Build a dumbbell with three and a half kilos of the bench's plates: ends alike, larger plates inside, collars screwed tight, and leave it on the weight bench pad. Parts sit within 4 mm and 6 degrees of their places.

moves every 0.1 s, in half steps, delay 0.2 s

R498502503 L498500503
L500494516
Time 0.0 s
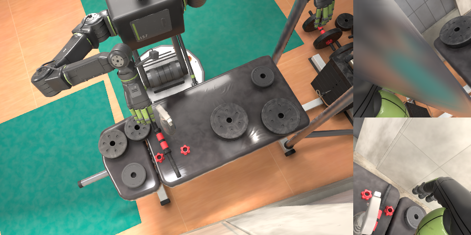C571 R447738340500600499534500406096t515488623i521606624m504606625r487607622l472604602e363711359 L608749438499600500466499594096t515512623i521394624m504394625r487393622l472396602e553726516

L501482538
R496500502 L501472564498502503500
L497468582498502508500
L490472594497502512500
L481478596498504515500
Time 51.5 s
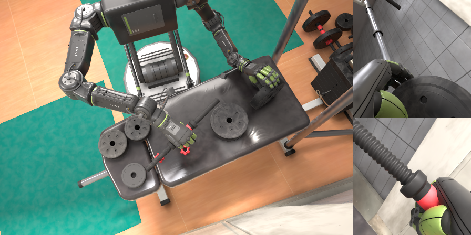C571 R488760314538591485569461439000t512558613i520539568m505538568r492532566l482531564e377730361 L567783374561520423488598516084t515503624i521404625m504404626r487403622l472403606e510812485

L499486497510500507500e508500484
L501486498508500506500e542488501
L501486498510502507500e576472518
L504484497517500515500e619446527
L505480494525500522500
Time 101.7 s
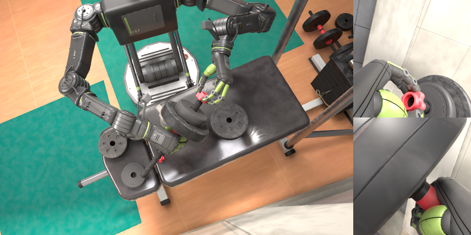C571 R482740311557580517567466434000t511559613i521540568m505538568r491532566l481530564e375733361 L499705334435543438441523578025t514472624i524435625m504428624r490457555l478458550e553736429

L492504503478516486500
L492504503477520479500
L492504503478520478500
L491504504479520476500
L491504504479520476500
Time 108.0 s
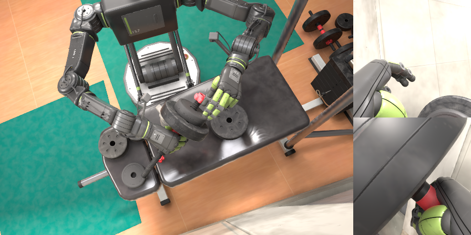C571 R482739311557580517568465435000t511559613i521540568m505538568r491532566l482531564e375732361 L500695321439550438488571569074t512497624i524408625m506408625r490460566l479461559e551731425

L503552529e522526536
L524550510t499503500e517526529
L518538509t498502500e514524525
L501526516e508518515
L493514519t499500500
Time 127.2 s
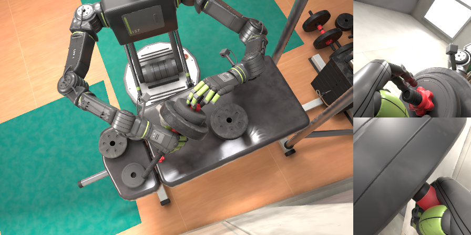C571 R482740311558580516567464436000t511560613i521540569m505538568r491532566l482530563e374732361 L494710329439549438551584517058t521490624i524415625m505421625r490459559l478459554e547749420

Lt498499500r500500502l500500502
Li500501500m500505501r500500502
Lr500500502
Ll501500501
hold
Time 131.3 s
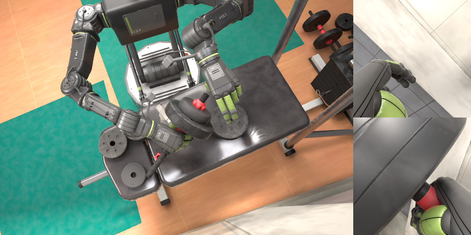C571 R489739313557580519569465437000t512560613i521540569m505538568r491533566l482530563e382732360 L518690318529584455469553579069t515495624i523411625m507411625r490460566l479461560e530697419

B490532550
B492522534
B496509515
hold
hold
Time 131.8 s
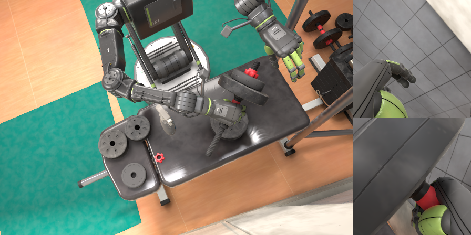C571 R534740338551581529581466452000t511560613i521540569m505538568r491533566l482530563e420731363 L561690347536584461454553571069t515495624i523411625m507411625r490460566l479461560e553698449

R491490492505500497500
hold
hold
hold
hold
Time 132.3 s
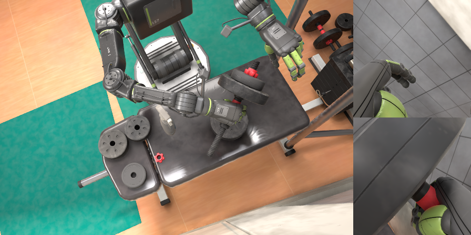C571 R533740337552580529580465452000t511560613i521540569m505538568r491533566l482530563e420732363 L559690346537584461454553571069t515495624i523411625m507411625r490460566l479461560e553698449

hold
hold
R505508522497502503500
R513528540492504506500
R523546556487504510500
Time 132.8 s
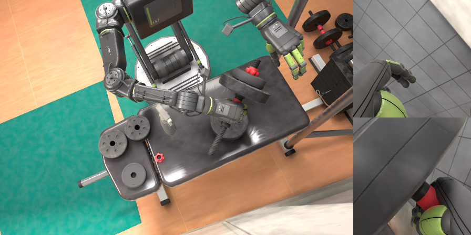C571 R533739338552580529580465452000t512560613i521540569m505538568r491533566l482530563e420732363 L560690347537584461454553571069t515495624i523411625m507411625r490460566l479461560e553698449

R527550562484506510500
R530556570484506510500
R533556569486508507500
R534558568489510507500
R533560567491510508500
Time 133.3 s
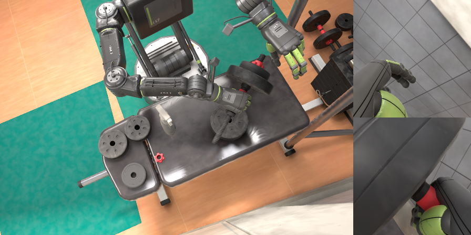C571 R540755351546588514582465454000t512560613i521540569m505538568r491533566l482530563e421731363 L560690347537584461454553571069t515495624i523411625m507411625r490460566l479461560e553698449

R533564564494510508500
R532564561492510506500
R532566558492512506500e559534523
R532570558491514508500e562542531
R529574550489516507500e566542537
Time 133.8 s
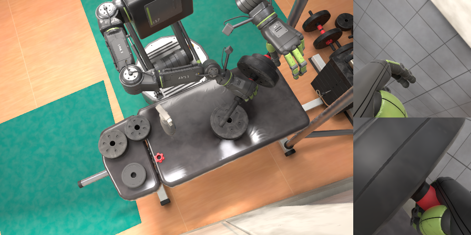C571 R549775367539592497580464453000t512560613i521540569m505538568r491533566l482530563e434736367 L560690347537584461454553571069t515495624i523411625m507411625r490460566l479461560e553698449

R525576545489516507500e556570542
R516566531488516505500e545584543
R508556522491514505500e528578539
R501538511497510500500e514560527
R498526506e503538513
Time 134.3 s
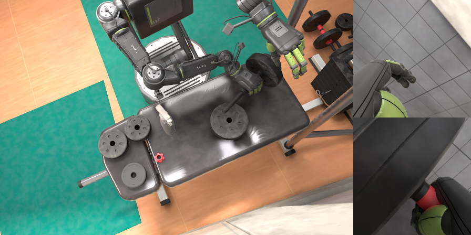C571 R557798378529593476577463448000t511560613i521540569m505538568r491533566l482530563e450753378 L560690347537584461454553571069t515495624i523411625m507411625r490460566l479461560e553698449

R497516503507500495500e495522503
R498516506e498526506
R498518506e494534508
R496520505e491530505
R496520505e497516503
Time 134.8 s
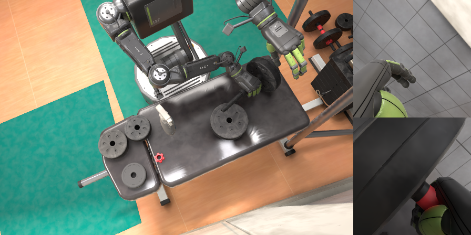C571 R557808378525592470575462446000t511560613i521540569m505538568r491533566l482530563e453764383 L560690347537584461454553571069t515495624i523411625m507411625r490460566l479461560e553698449

Re502504501
hold
hold
hold
hold
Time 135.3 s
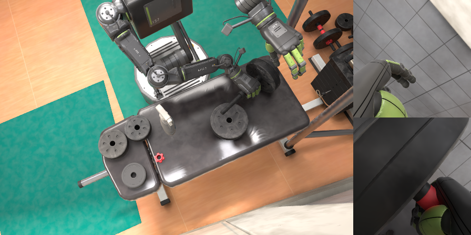C571 R557809378528592474574462445000t512560613i521540568m505538568r491533566l482530563e451767384 L560690347537584461454553571069t515495624i523411625m507411625r490460566l479461560e553698448

Lt500502501i500497501m500499500r500500501
Lt500507501i499492501m499495500r500503512l501501504
Lt500512500i498487500m498488501r498488541l501499525
Lt500514498i498488498m498485500r496456553l497476545
Li498492498m498488499r496439541l491442539
Li499497499m499494499r499451515l492441517
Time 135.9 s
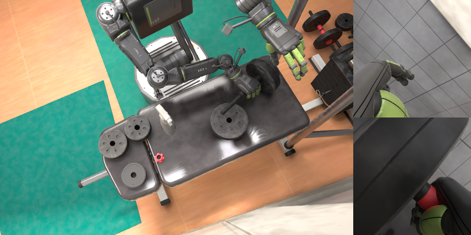C571 R557809378529592474574462445000t512560613i521540568m505539568r491533566l482530563e451768384 L560690347537584461454553571089t515505625i522399626m505403626r489458595l480463577e553698449

Lr501472500l496459496
Lr501487498l501485495
Ll501495498
Ll500497499
hold
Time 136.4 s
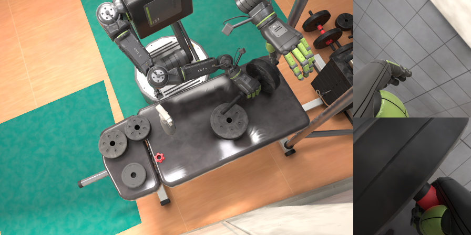C571 R557809378529592474574462445000t512560613i521540568m505539568r491533566l482530563e451768384 L560690347537584461454553571096t515512623i521395624m504394625r488394622l472397603e553698449

hold
R499522507495500503500t502525482i500502495m500502496r500500496l502501497 Ll500498499
Rt500510494i500501498m500501499r500500498l501501498
Rt501498501i500500499m500502501r500501500l499500500
Rt500496501i500501500m500503501r499502501l498501500
Rt499496501i500501501m500504502r499502501l498501500
Rt499473508i500505527m499513529r497514530l494513527
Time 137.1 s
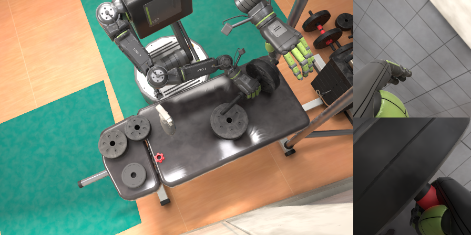C571 R557809378529592474574461445000t513558614i521540569m505538569r491532567l482529564e451768384 L559690347537584461454553571096t515512623i521395624m504394625r487393622l472396602e553698449

Rt501450510i501536553m499532546r497540549l493541545
Rt504444505i500542548m498540545r494548545l490557537
Rt503464501i500539524m498530523r498538521l498542516
R497522510t502486499i499518504m501517507r501517504l503523499
Rt503489500i500508501m500510503r501509501l501507498
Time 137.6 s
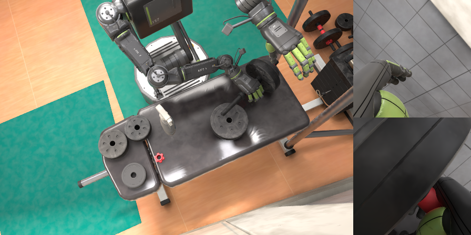C571 R558809378529592474574461445038t513514625i522568621m503567616r486567616l469566610e451768384 L560690347537584461454553571096t515512623i521395624m504394625r487393622l472395602e553698449

R493524505497500503500t504488499i500505500m501508502r501507501l500506498
Rt504486499i500504500m500506502
Rt504485499
Rt505485499r500501500l500504499
R493526505r500501500
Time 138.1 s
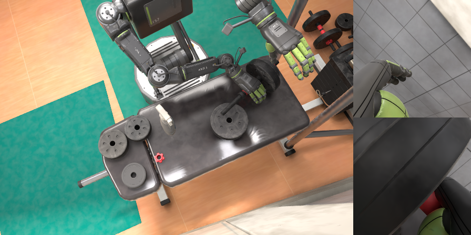C571 R558809378529592473574461446065t513508624i521588625m504588625r488589621l473588610e452767384 L560690347537584461454553571096t515512623i521395624m504394625r487393622l472395602e553698449

hold
Rt505487499
Rt505488499
hold
Rt505489498
Rt505490498
hold
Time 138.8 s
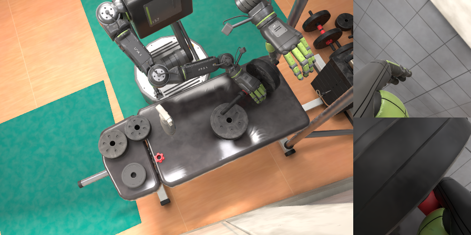C571 R558808378528592472574461446069t515505624i521589625m504589625r488590621l473592608e452767384 L560690347537584461454553571096t515512623i521395624m504394625r487393622l472395602e553698448

Rt505493499
R493524505t505488499i500505500m500505500r500505500l500504498 Lt500492501i500504501m500505500r500505500l500503502
R487504510t505486499i500508500m500508500r500508500l499507497 Lt500483501i500512501m500512500r500512500l500509505
R479480519i500507500 Li500514501m500512500
R475456523t502493500l500503499e491474479 Lt500494500i500511500m500512500r500511500l501509504
R475442523t496502502 Lt500497500i500503500m500505500r500504500l501504502
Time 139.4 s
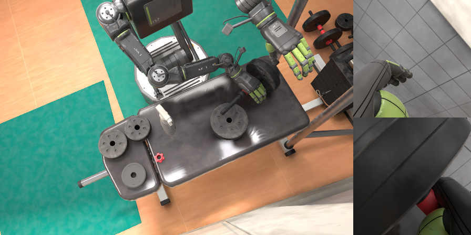C571 R557808379528592473575461446081t518498623i521594625m504594626r488594621l472595607e451767384 L560690347537584461454553571089t515504624i521400626m504399625r488399622l472399604e553698448

R476438522t495505502 Li500503500m500505500r500504500l500503501
R476436522500502503500 Lm500502500r500503500l500503501
R470430508508508509500t498503501e500444482
R461424491516514516500e498408475 L500504506
R450426466519516518500e482404469 L498514522505502504500
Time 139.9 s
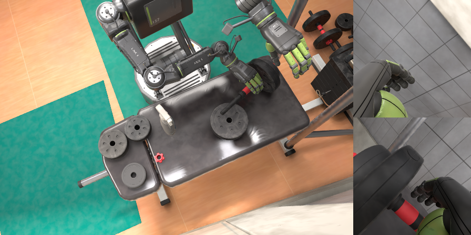C571 R551792385527592472574461445087t516495624i521597625m504597625r488598621l472598606e449760379 L560690347537584461454553571068t515495624i521412626m504411625r488410622l473410609e553698449

R444434445518516515500e466432469 L497526541509502511500
R440446431518514515500e453456469 L491544558513504513500
R441454424516510516500e452466470 L483560567511504512500
R442464417516508516500e451474475 L480574567508502509500
R444470414517506514500 L479580563508502506500
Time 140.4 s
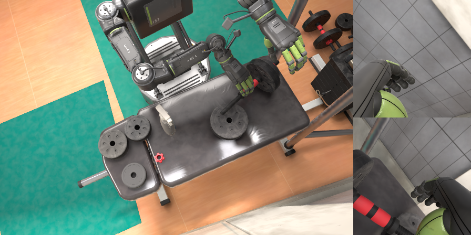C571 R536774374511598485570482431086t515496625i521597625m504597625r488598621l472598606e442741371 L558695355531588465453546575068t515495624i521412626m504411625r488411622l473412610e558700453

R444476411517504514500 L477584556506502505500
R445484413517504514500 L475588552
R456488424517502511500 L476590548e525532529
R467492443515500510500 L476592545e521528525
R480498470 L475592542499500502500
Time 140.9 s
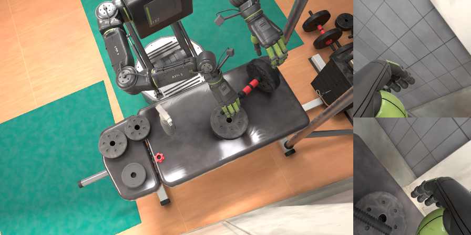C571 R520766351497600501567503426086t515496625i521597625m504597625r488598621l472598606e430736365 L552716371526591469452540578068t515495624i521412626m504411625r488411622l473412610e569709464

R494500492502500501500 L477594540
L479596537498500499500
L480596533497500497500
L481598529496500499500e509538502
L484600526496500499500
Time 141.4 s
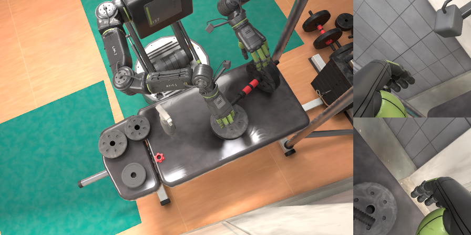C571 R515765343493599508567511427086t515496625i521597625m504597625r488598621l472598606e428735365 L545741381527591468452542577068t515495624i521412626m504411625r488411622l473412610e574719470

L487600518495500496500
L491602514495498496500
L498602506494498495500e499552483
Re504504501 L504598498491500495500e499548486
L509582492491500495500
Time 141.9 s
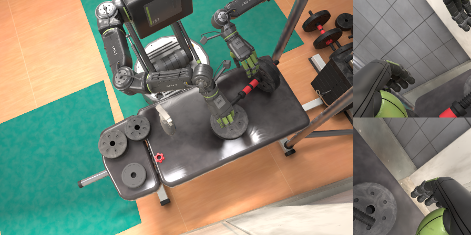C571 R515765343493599508567511427086t515496625i521597625m504597625r488598621l472598606e428735365 L541768387530588464452546575068t515495624i521412626m504411625r488411622l473412610e576733469

L512562489494498495500
L509534492
L503512500498500499500
L500500503
hold
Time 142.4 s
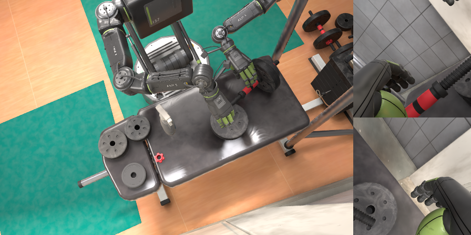C571 R515765343493599508567511427086t515496625i521597625m504597625r488598621l472598606e428736365 L543787385534585460454553571068t515495624i521412626m504412625r488411622l473412610e575744467

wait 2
R502502501 L502502501
R504506501 L506502500
R506506502
L503502503
hold
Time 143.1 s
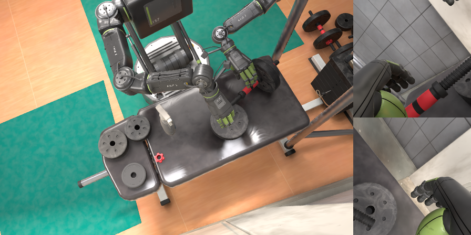C571 R515765343493599508567511427086t515496625i521597625m504597625r488598621l472598606e428736365 L544787384535584459454553571068t515495624i521412626m504412625r488411622l473412610e575744467

hold
L509518489
L518536476500498500500
L520544470501496498500
L522546471e491514479
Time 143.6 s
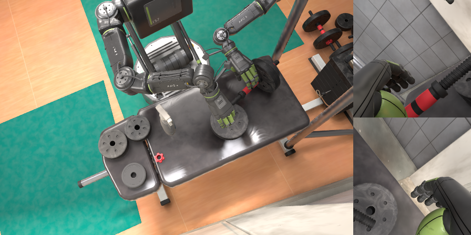C571 R516765343493599508567511427086t515496625i521597625m504597625r488598621l472598606e429736365 L545790382535585459454553571068t515495624i521412626m504412625r488411622l473412610e575744467

L522548474e491512482
L521548478
L518546481
L518540484
L512526492
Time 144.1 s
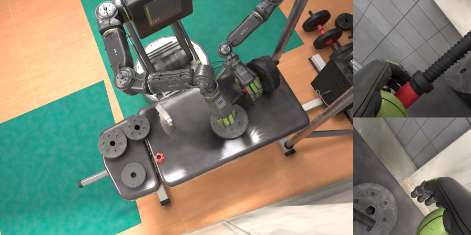C571 R516765343493599508567511427086t515496625i521597625m504597625r488598621l472598606e429736365 L551802375536585461453553571068t515495624i521412626m504412625r488411622l473412610e573749463

L504510498
hold
hold
Lt499505500i500506500m500507500r500507500l497494498
Li501515500m500513501r499516500l494505502
Li502514500m499513500r498517499l498518503
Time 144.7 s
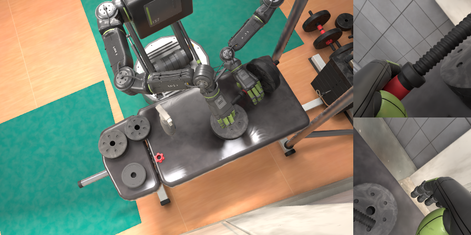C571 R516765343493599508567511427086t515496625i521597625m504597625r488598621l472598606e429736365 L553807373536584460453553571068t515495624i521412626m504412625r488411622l473412609e573752462

Li502519497m500518495r499518497l498518503
Li501518496m501518494r501517495l502517501
Li499518495m501517493r502517494l504516499
Li498517493m501516492r502516493l506516498
Li498516492m500515491r502515491l505513497
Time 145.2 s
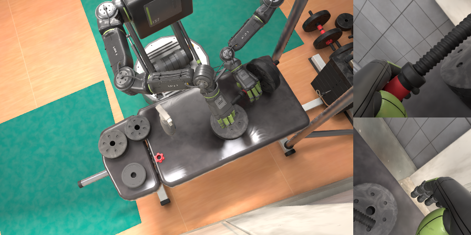C571 R516765343493599508567511427086t515496625i521597625m504597625r488598621l472598606e429736365 L553806373536584460453553571046t514500624i523439623m504438621r487439618l471436613e573752462

Li498515491m500514490r502514490l505511496
Li498514489m501513488r502513489l505511495
Li498511490m501512488r502512488l505513494
Li499507492m500510487r501511488l505512492
Li500504493m500509486r501509487
